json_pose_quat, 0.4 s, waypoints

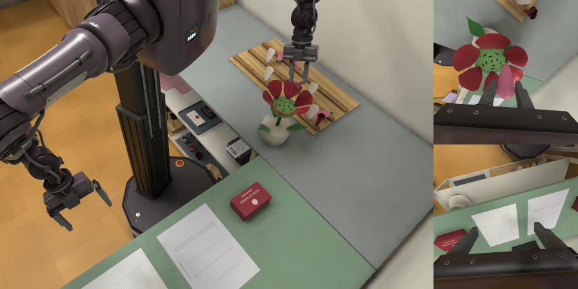R 70 -450 962, 42 0 -91, 42 89 19, 110. L 369 297 1063, 30 -32 -90, 95 12 27, 35. Base. Camera 507 -615 1822, -25 54 -81, 86 51 8
{"right": {"position": [0.070, -0.450, 0.962], "rotation": [0.209, 0.233, 0.948, 0.050], "gripper": 0.110}, "left": {"position": [0.369, 0.297, 1.063], "rotation": [0.221, 0.663, 0.715, -0.015], "gripper": 0.035}, "base": [0.000, 0.000, 0.000]}

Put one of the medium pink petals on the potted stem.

{"left": {"position": [0.369, 0.240, 1.021], "rotation": [0.202, 0.595, 0.764, -0.150], "gripper": 0.031}}
